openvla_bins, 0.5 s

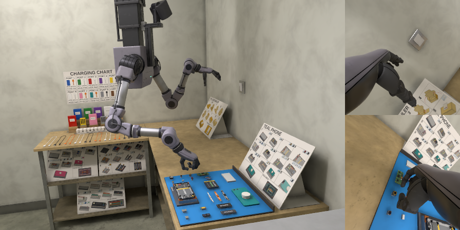R 97 300 1465, 5 98 21, 100 -5 -1, 7, tips 15 31 108, 22 62 110, 5 43 74, -11 40 66, -27 37 59. L 299 -250 2043, 43 83 37, -90 35 26, 96, tips 15 12 123, 26 -105 124, 5 -106 125, -16 -106 122, -40 -102 103. Base. Camera 665, -5 -97 -22

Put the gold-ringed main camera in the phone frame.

129 130 129 128 128 128 18 128 128 128 128 128 128 128 128 128 128 128 128 128 128 128 128 128 128 128 128 128 255 128 128 128 128 128 128 128 128 128 128 128 128 128 128 128 128 128 128
